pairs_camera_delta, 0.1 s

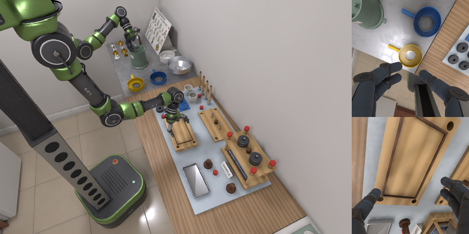R 22 64 1235, 33 59 74, 69 -69 24, 106, tips 0 -62 146, 12 61 147, -12 61 147. L -296 -469 1442, 4 65 76, 68 54 -50, 29, tips 0 24 145, 12 -23 146, -12 -23 146. Base. Camera 1085, -4 -65 -76

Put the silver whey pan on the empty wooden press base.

R: position x=-1 y=-1 z=+0 rotation rx=+0.0 ry=+0.1 rz=+0.0 grip=+1 thumb thumb_x=+0 thumb_y=+0 thumb_z=-1 index index_x=+0 index_y=+0 index_z=+0 middle middle_x=+0 middle_y=+0 middle_z=+0 | L: position x=-2 y=-1 z=+1 rotation rx=+0.0 ry=+0.1 rz=+0.0 grip=+1 thumb thumb_x=+0 thumb_y=+0 thumb_z=+0 index index_x=+0 index_y=+0 index_z=+0 middle middle_x=+0 middle_y=+0 middle_z=+0 | base forward=+5 left=-13 turn_left=-2.5
